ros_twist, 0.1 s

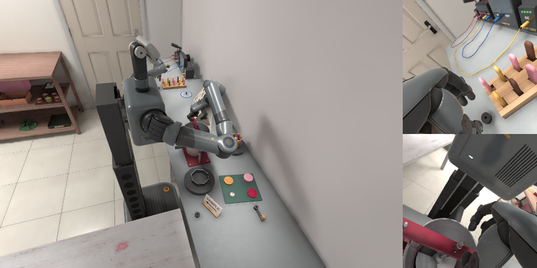R 335 -6 272, 2 0 -100, -98 20 -2, 23, tips 17 20 108, 26 73 109, 6 44 74, -13 40 67. L 262 812 125, 1 0 -100, -5 -100 0, 37, tips 17 -20 123, 26 -74 125, 6 -73 124, -15 -74 121. Base. Camera -8 -861 1023, 30 67 -68, 94 -34 8

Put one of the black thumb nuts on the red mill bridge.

right_twist: {linear: {x: 0.000, y: 0.000, z: 0.000}, angular: {x: 0.00, y: 0.00, z: 0.00}}
right_gripper: {position: 0.022}
right_thumb: {thumb_x: 0.000, thumb_y: 0.000, thumb_z: 0.000}
right_index: {index_x: 0.000, index_y: 0.000, index_z: 0.000}
right_middle: {middle_x: 0.000, middle_y: 0.000, middle_z: 0.000}
right_ring: {ring_x: 0.000, ring_y: 0.000, ring_z: 0.000}
left_twist: {linear: {x: -0.028, y: 0.056, z: -0.132}, angular: {x: 0.00, y: -0.01, z: 0.77}}
left_gripper: {position: 0.037}
left_thumb: {thumb_x: 0.000, thumb_y: 0.000, thumb_z: 0.000}
left_index: {index_x: 0.000, index_y: 0.000, index_z: 0.000}
left_middle: {middle_x: 0.000, middle_y: 0.000, middle_z: 0.000}
left_ring: {ring_x: 0.000, ring_y: 0.000, ring_z: 0.000}
cmd_vel: {linear: {x: 0.000, y: 0.000}, angular: {z: 0.00}}
